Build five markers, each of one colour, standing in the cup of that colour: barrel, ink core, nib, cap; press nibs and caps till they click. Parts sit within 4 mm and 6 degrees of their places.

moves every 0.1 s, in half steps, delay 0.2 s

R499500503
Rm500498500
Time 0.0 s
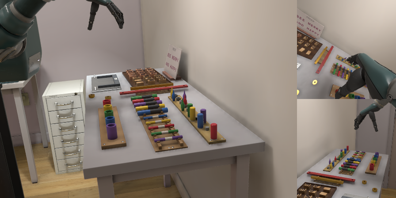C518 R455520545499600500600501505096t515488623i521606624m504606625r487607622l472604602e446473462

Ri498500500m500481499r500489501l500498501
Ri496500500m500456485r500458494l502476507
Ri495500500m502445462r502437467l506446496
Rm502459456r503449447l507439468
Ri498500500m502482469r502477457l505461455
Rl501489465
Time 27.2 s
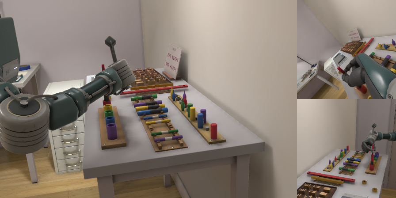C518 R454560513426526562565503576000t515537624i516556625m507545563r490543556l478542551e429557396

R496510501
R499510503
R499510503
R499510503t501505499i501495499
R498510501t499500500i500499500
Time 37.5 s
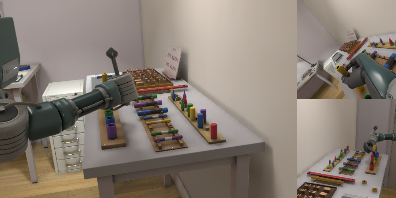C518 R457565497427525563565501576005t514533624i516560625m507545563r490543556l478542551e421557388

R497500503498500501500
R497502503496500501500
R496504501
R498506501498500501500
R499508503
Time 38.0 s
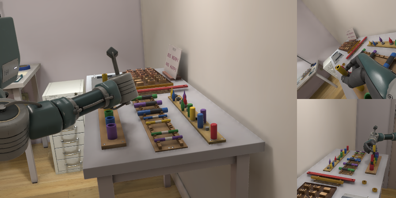C518 R457566497426526563565503576005t515533624i516560625m507545563r490543556l478542551e421556388

R499510503
R497510503
R496510501
R499510503
R499510503
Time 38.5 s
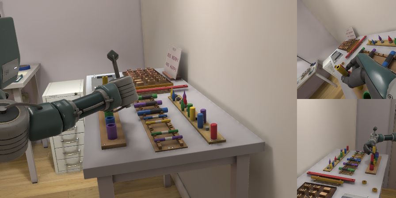C518 R457568498426525562565504576005t515533624i516560625m507545563r490543556l478542551e421557388

R499510503
R498510501
R498510501
R496510501
R497510503
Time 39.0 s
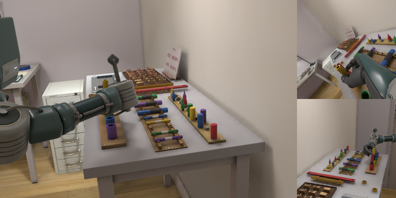C518 R457571497426525562565503576005t515533624i516560625m507545563r490543556l478542551e421559389

R499510503
R498510501
R498510501
R499510503
R499510503t501507498i501493498
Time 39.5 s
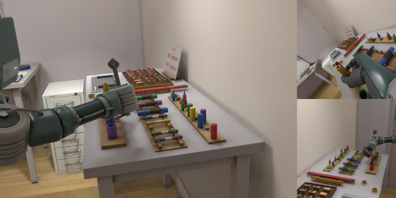C518 R457574497426526563565503576005t515533624i516560625m507545563r490543556l478542551e420560389

R497510503t500503499i500498499
R496508501t500499500i500501500
R498504501t500499500i500501500
Rt500498500i500501500
Rt500498500i500502500
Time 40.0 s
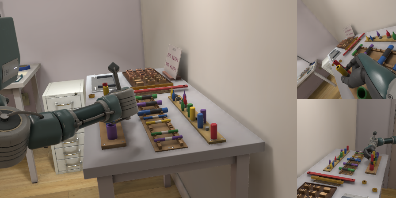C518 R457577497426526562565503576007t515531624i515562625m507545563r490543556l478542551e420561390

Rt500495500i499505500m500500502r500499501l500499501
Rm500498504r500499502l500500503
Ri500503500m499499507r500498506l500499504
Rm499500505r500499504l501498506
Rm500500503r500497504
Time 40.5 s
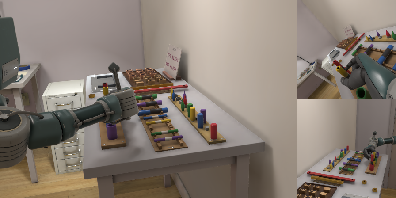C518 R457577497426526563565503576014t515526624i515567625m507543567r490542558l478542553e420561390

Rm500500502r500499505l500500502
R502492499t501502500i500498500m500500505r500500505l501499503
R512480492t501506499i501495499m500500503r500501503l501499501
R520472485498496494500t500502500i500498500m500501503l501499502
R524470482495492483500t500501500i500499500e519474500
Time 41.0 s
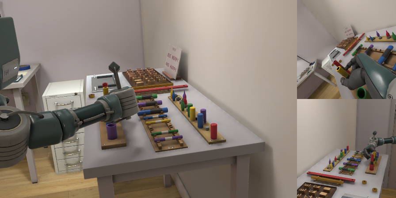C518 R457575497426525562565503576013t515527624i515567625m506543573r490540565l479539559e420561390

R522476484491488473500t500504499i500496499m500500499r500500499l500500499e525472505
R523484486492486469500t500499500i499500500m500500501r500500501l500501500e526478510
R522490489492484467500t500503499i500497499m500500499r500500499l500500499
R522492489491484465500t500499501i500501501m500500501r500500501l500500501
R524494488491482465500t500501500i500499500r499500500
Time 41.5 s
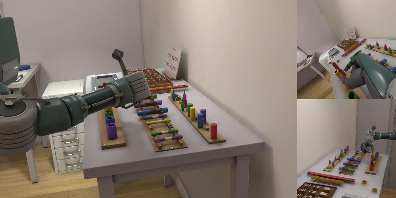C518 R465570492428546552556494582008t515530624i515564625m506543574r490540566l479539559e426554391

R527496487491482465500t500505499i500495499m500500498r500500498l500500499
R529498486491484465500t500499500i499500500m499500500r500500501l501500500
R529500485491484465500t500498501m500500501r500500501
R529502485491484465500r500500501l500500501
R531502484489484466500
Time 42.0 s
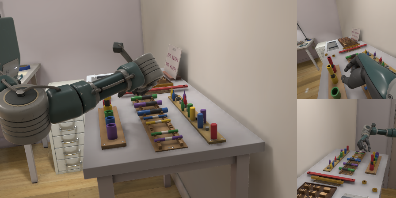C518 R473571487440571537539485591006t515531624i515562625m506543574r490540566l479539559e432551395

R531502484489484466500
R529504485491484465500e513480506
R529506485491484465500
R528508483491484465500
R527510485491484465500
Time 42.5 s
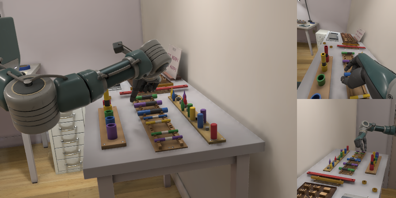C518 R483573482462590523520483597008t515530625i515563625m507543575r490540566l478539560e435546397

R527508485491484465500
R525508486491484465500
R522510489491484465500
R520512489491484465500
R515512489491484465500
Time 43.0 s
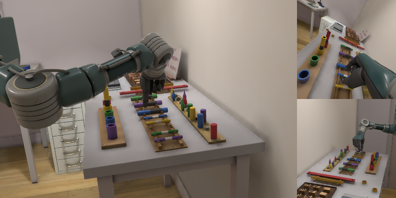C518 R491576477490599512500488599008t515530625i515563625m507543575r490540566l478539560e436544398

R513512489491484465500
R510512493492484467500
R507514496491488473500e493498490
R506514498494492481500e493500492
R502510499496494489500e497502497
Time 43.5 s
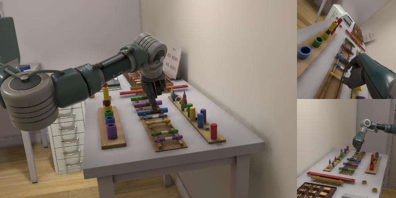C518 R496579474517598506485497599008t515530625i515563625m507543575r490540566l478539560e435545396

Re497502497
R498500501499500498500
hold
hold
R499508504502500499500
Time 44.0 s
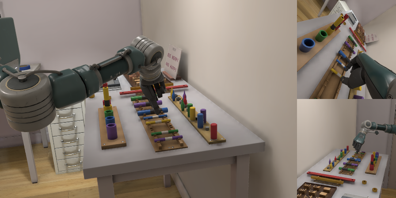C518 R497581474524597504481500598008t515530625i515563625m507543575r490540566l478539560e434544394

R499520504
R499534503
R499540503
R499536503
R499524503
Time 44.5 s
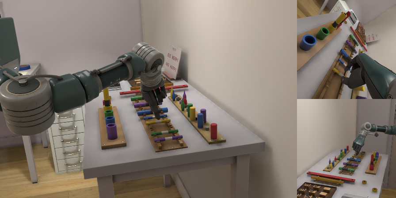C518 R497587474524597505481499598008t515530625i515563625m507543575r490540566l478539560e433546395

R498514501
hold
hold
Rt500505500i500498500
Rt500507500i501496500
Ri501495500
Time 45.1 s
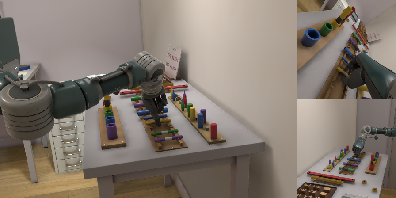C518 R498592474524597505481499598008t515530625i515563625m507543575r490540566l478539560e433549395

Rt500506499i501495500
Rt500505499i500495500
Rt500501500i500499500
Rt500504498i500495498m500500499r500500499l501500499
Rt501509497i502491496m500500497r500500497l501500497
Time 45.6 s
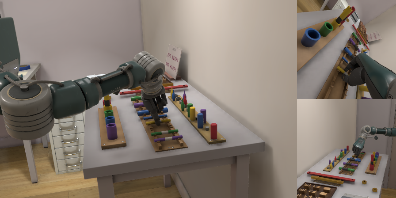C518 R498591474524597505481499598000t515537624i516559626m507543575r490540566l478539560e433549395

R497496503t501510496i502490496
R497482503t501510497m500500497r500500497l501500497
R497468503501502504500i501492497m500500497r500500497l501500497
R496464506505506515500m500500497
R492468509506510525500m500500497r500500497l500500498
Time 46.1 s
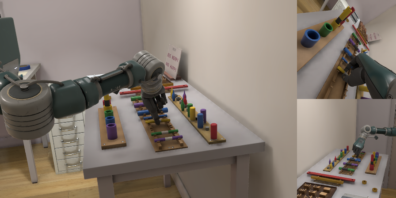C518 R497590474524597505481499598000t515538624i516557625m507544572r490540563l479539557e433549395

R491470511508514531500t501509497i501491497m500500497r500500497l500500498
R488470514508516533500
R484470516509516535500m500500497r500501498l500501498
R483468518509516535500e512490511
R479468521509514535500m500500497r500501498
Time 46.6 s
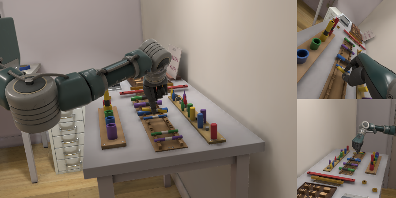C518 R494581477500599510494490599000t515538624i516558625m507544567r490540559l479539553e436546398

R478468522508516533500
R474468523508516533500m500501498r499501499l500501499
R473466521509516535500
R472466524511514534500
R470468524510514532500r500502499l500501500
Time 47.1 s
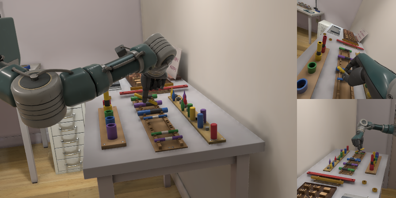C518 R489573482473594519511483598000t515538624i516558625m507544563r490541557l479540552e438545400

R466470526508516533500
R466470524509516535500
R466472524509516535500e491504490
R465474522509516535500e489500487
R465476522508516533500
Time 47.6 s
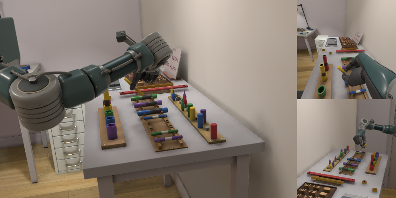C518 R479563489447578534533482593000t515538624i516558625m507545563r490543556l478542551e436547399

R464478520508514533500
R464480520511514534500
R464484518511516534500
R465488515509516535500
R464490512508516533500
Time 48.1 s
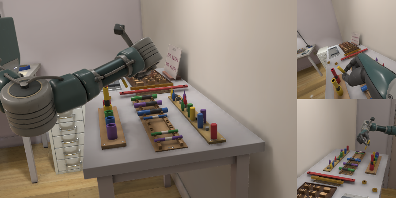C518 R469556494431554548550488586000t515538624i516558625m507545563r490543556l478542551e432549394

R466496511508514533500
R466500507508514531500
R468504504507510521500
R469506502504506511500
R480504502502502506500
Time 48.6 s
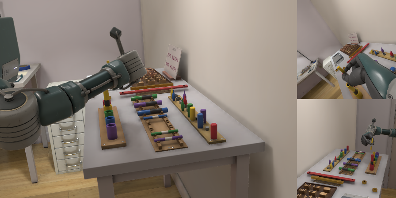C518 R461554497426531560563499578000t515538624i516558625m507545563r490543556l478542551e426552390

hold
R499500503
hold
hold
R496500501498500501500
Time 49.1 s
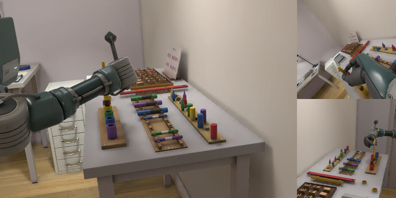C518 R457555497426525562565501576000t515538624i516558625m507545563r490543556l478542551e423554388

R496504501
R498506501498500501500
R498510501496500501500
R497510503e499496498
R499510503e499498498
R499510503e497502499
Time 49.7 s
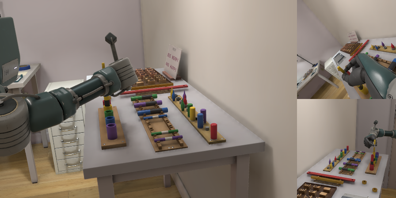C518 R457556497426526562565503576000t515538624i516558625m507545563r490543556l478542551e423553387

R498512501
R498512501
R499512503
R497510503
R497510503
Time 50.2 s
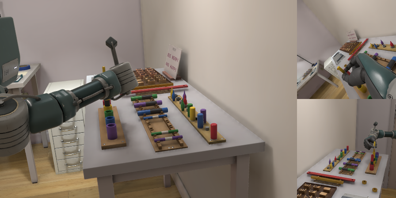C518 R457559497426526562565503576000t515538624i516558625m507545563r490543556l478542551e422554388

R496510501
R498512501
R499512503
R499510503t501506498i501493498
R499510503t500502499i500498499
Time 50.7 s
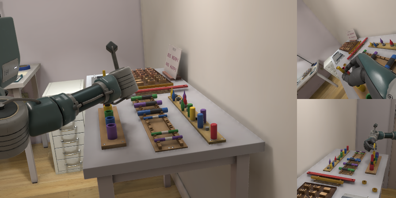C518 R457562497426526562565503576000t515538624i516558625m507545563r490543556l478542551e422555388

R498510501t500499500i500501500
Rt500499500
Rt500498500i500502500
Rt500498500i499502500
Rt500497500i499503500
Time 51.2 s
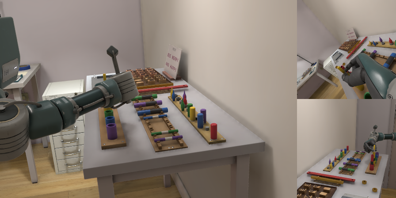C518 R457565497426526562565503576001t515537624i516559625m507545563r490543556l478542551e421556388

Rt500496500m500500502r500499502l500499501
R497500503t500496500m500499507r500498506l501498505
Ri500501500m500500505r500499505l500499503
Rm499500503r500499503l501499505
Rm499498504r500500502l501499504
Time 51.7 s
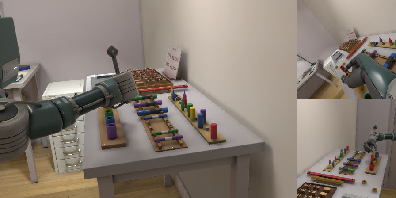C518 R457565497426526562565503576007t515532624i515563625m507544567r490541560l478540554e421556388

R500490500t501495500i500504500m500498504r500500502
R505474496t500495500m500499504r500500502l500499502
R508468499498498494500r500500502
R511472507496492482500m500501502r500500502l500500501
R513480515493486471500r500500502
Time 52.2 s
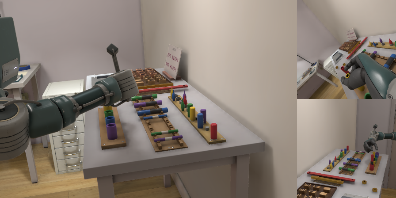C518 R458562496426526562565503576012t515527624i515566625m506542573r490541563l479539559e422555388

R513488521492484467500e537480524
R512494525491484465500r500499501
R514498529491484465500
R515502533491484465500
R516506537491484465500
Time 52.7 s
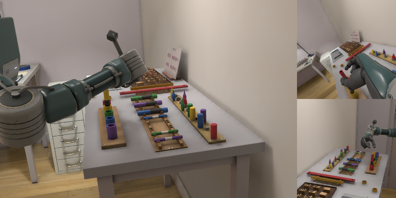C518 R462559500429550550553492584014t515526624i515567625m507543574r490540566l478539559e432550395

R517508541491486465500
R518510543491486465500
R518512545491484465500
R519514546491484465500
R519514546491484465500e532480547
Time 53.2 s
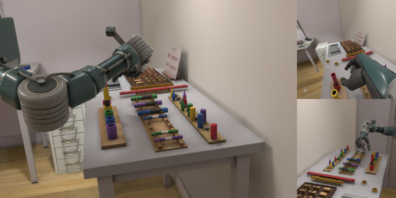C518 R467562510443574535536484592014t515526624i515567625m507543574r490540566l478539559e441548407

R517516547491484465500
R517518547491486465500
R517518547493486464500
R517520545493484464500
R516520543491484465500
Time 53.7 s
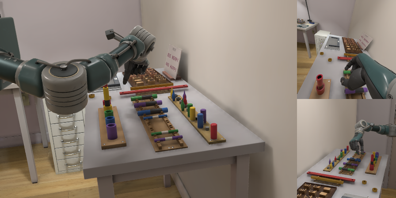C518 R474568522465591522517483597014t515526624i515567625m507543574r490540566l478539559e449543419

R515520541491486465500
R512520538491484465500
R509520535491484465500
R508520533491484465500e509486529
R507520529491486465500e508486525
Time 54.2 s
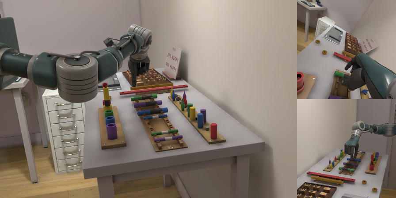C518 R479574532494599511497489599014t515526624i515567625m507543574r490540566l478539559e452541430

R506518525493486466500e506488519
R502518520495488472500e503500516
R500518515496490480500e502502512
R499514509497494490500
R499506504499498496500
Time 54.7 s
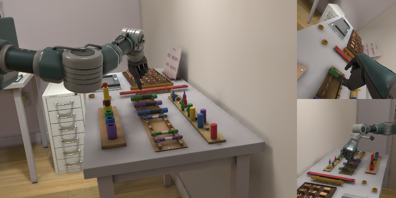C518 R482579538521598506482498598014t515526624i515567625m507543574r490540566l478539559e454539435

hold
hold
hold
R497508499
R495520497497502499500
R496534499
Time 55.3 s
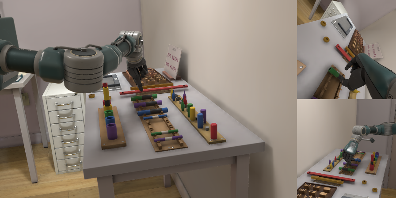C518 R483581539524597506481499598014t515526624i515567625m507543574r490540566l478539559e454539435

R496542501498500501500
R498538501
R498526501
R498514501
hold
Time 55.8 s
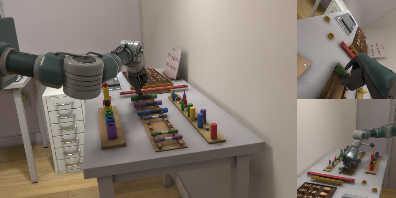C518 R482590538524597504481501598014t515526624i515567625m507543574r490540566l478539559e453543435

hold
Rt500502500i499498500
Rt500504500i500496500
Ri500495500
Rt500503500i500495500
Rt500503500i500495500
Ri501495500
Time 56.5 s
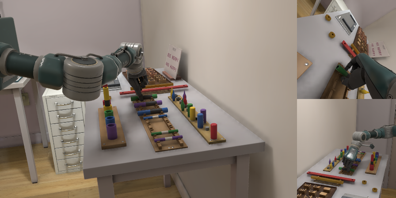C518 R482591538524597504481500598009t515530624i515563625m507543574r490540566l478539559e453544435

Rt500503501i500500499
Rt501500500i500497499
Rt501505499i501492498m500500499r500500499l500500499
Rt501509497i502488497m500500497r500500497l501500497
R499496503
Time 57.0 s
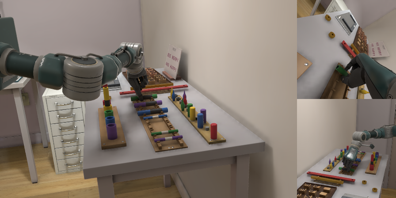C518 R482590538524597504481500598006t515531625i515562625m507543574r490540566l478539559e453544435

R498482501t500509497i502488497m500500497r500500497l501501497
R497466499501502502500m500500497r500500497l501501498
R496460493504506511500t500510497i501490497m500500497l500500498
R493464485505510523500t501511497m500500497r500500497l500500498
R493470477508514531500
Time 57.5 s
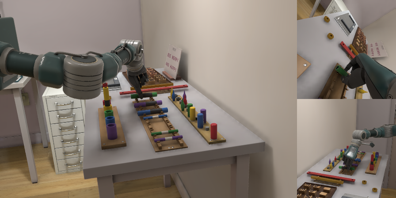C518 R482587538523597504482500598005t515531624i516559626m507544570r490540562l479540556e453542435

R493474473508516533500t501510497m500500497r500501497l500501498
R490474468509516535500
R488474462509516535500m500500497l500501498
R485474459509516535500m500500497r499501498e487504458
R483476455509514535500
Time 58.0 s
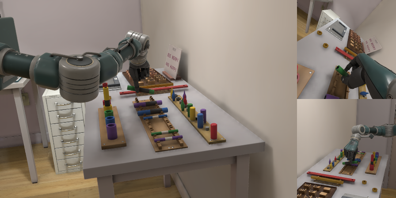C518 R480579532497599510495490599005t515531624i516559626m507544566r490541558l479540553e452543429

R482474451509514535500
R481476447508516533500m500501499r500502499l500501499
R480476445508516533500
R479478446509516535500
R479478446509516535500
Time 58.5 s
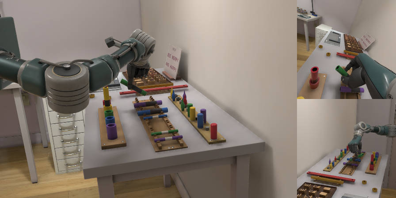C518 R474571517466592522516483597005t515531624i516559626m507544563r490542556l478542551e445546413

R478480444509514535500e466510448
R480482443509514535500e464506446
R479484446509516535500
R479486448509516535500
R479490448509514535500
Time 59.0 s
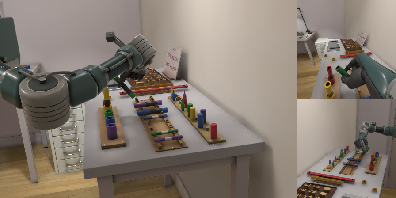C518 R468565502443574536536483592006t515531624i516559626m507545562r490543556l478542551e436548399

R480494452509514535500
R482496455509516535500
R483500459508516533500
R484502463508516533500
R486508469508514533500
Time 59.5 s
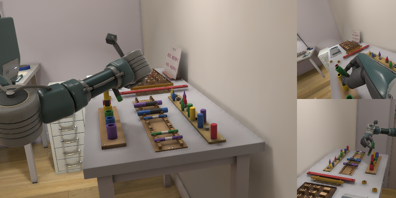C518 R463562491430552549552489585006t515531624i516559626m507545562r490543556l478542551e427551390

R488512475508512531500e467504477
R490518482507510523500
R493520490504506513500
hold
R498504501501500502500t502511497
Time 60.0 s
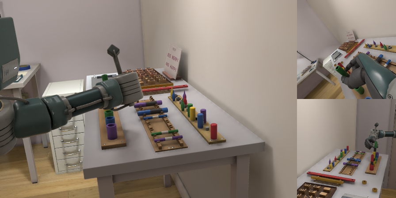C518 R460564482426527562564500576005t515531624i516559626m507545562r490543556l478542551e416553382

hold
hold
hold
R499500504498500501500
R501504504
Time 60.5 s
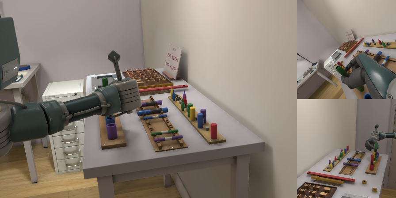C518 R460565482426525563565501576006t516531624i516559626m507545562r490543556l478542551e416553382

R501508504498500501500
R499510503
R497510503
R496510501
R498510501
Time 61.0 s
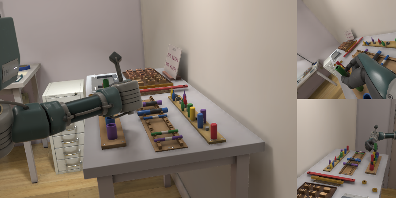C518 R460567482426525562565502576006t516531624i516559626m507545562r490543556l478542551e416554383

R498510501
R499510503
R499510503
R499512503
R498512501
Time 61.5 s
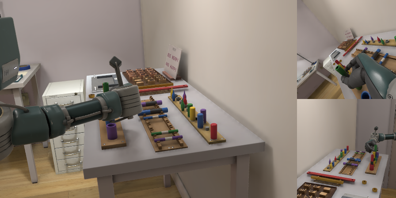C518 R460570482426525562565502576006t516531624i516559626m507545562r490543556l478542551e416555383

R498510501
R499510503
R497510503
R497510503
R498510501
